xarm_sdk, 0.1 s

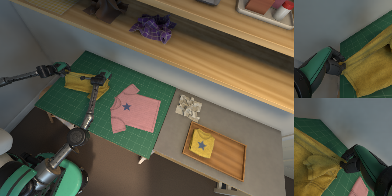R 838 -173 92, 19 6 -98, 93 30 20, 0, tips 16 46 121, 20 61 126, 4 60 125, -13 55 122, -27 57 109. L 764 85 95, 21 2 -98, -96 -17 -21, 0, tips 16 -47 120, 20 -61 125, 4 -60 125, -12 -56 122, -28 -57 109. Base. Camera 325 -625 1007, 48 9 -87, 39 -91 12
right.set_servo_cartesian([837.6, -173.4, 92.1, 168.3, 0.1, 107.7])
right.set_gripper_position(0)
right.move_thumb(16.4, 45.8, 121.3)
right.move_index(20.0, 61.2, 125.7)
right.move_middle(3.7, 59.5, 125.3)
right.move_ring(-12.5, 54.6, 122.0)
right.move_little(-27.4, 56.6, 109.3)
left.set_servo_cartesian([763.8, 85.5, 95.3, -168.0, -0.9, -80.1])
left.set_gripper_position(0)
left.move_thumb(15.9, -46.6, 120.5)
left.move_index(20.5, -61.2, 125.2)
left.move_middle(3.9, -59.7, 124.5)
left.move_ring(-12.5, -55.6, 121.8)
left.move_little(-27.8, -57.2, 108.9)
base.move(0.0, 0.0, 0.0)

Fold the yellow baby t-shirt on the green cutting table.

right.set_servo_cartesian([832.0, -175.6, 92.0, 167.1, 0.0, 107.7])
right.move_thumb(17.9, 60.9, 114.0)
right.move_index(19.7, 45.4, 119.8)
right.move_middle(4.6, 53.6, 122.9)
right.move_ring(-12.5, 54.5, 122.0)
right.move_little(-27.4, 56.5, 109.4)
left.set_servo_cartesian([758.3, 84.3, 96.7, -166.9, -0.9, -80.1])
left.move_thumb(17.4, -59.2, 114.6)
left.move_index(20.0, -47.4, 120.1)
left.move_middle(4.3, -55.2, 122.4)
left.move_ring(-12.5, -56.4, 121.8)
base.move(0.1, 0.1, 0.0)
